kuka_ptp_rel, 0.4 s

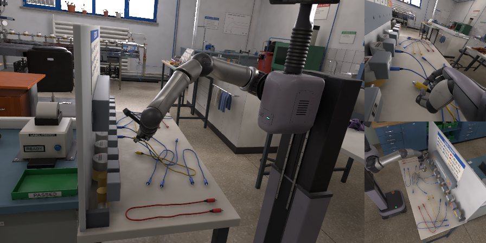R joints 108 1 30 68 107 86 10, 569 -165 938, 42 -32 -85, -62 -79 -1, 2, tips 14 28 90, 15 47 91, 6 38 53, -8 36 47. Torso joints 819. Base. Camera 691 761 1352, -29 -90 -32, -96 27 10

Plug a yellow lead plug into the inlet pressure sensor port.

PTP_REL {A1 -0.13, A2 0.32, A3 -0.16, A4 -0.10, A5 -0.11, A6 -0.15, A7 -0.39}
GRIP(0.0)
SET_base({forward 2.0, left 90.6, turn_left -0.25})
